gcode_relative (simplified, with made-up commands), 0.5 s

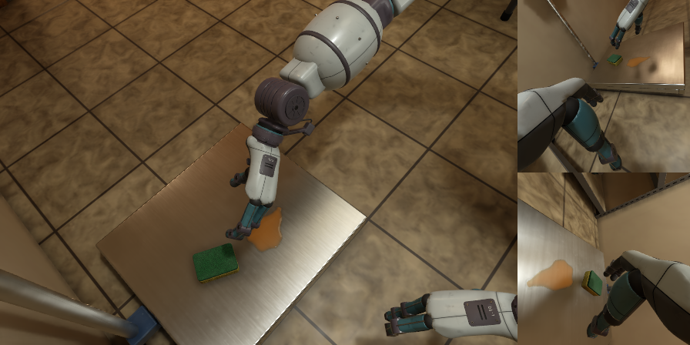R 912 78 193, 59 9 -81, -6 100 7, 111, tips 21 -8 153, 30 123 154, 6 124 154. L 556 326 214, 0 0 -100, -100 0 0, 119, tips 21 13 152, 30 -130 154, 6 -130 154. Camera 831 419 917, 4 -51 -86, -100 2 -5

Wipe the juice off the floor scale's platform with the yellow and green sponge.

T1 G91 G1 X26.4 Y35.5 Z-13.4 A-3.2 B-3.8 C11.3 S110.9
T2 G91 G1 X0.0 Y0.1 Z0.0
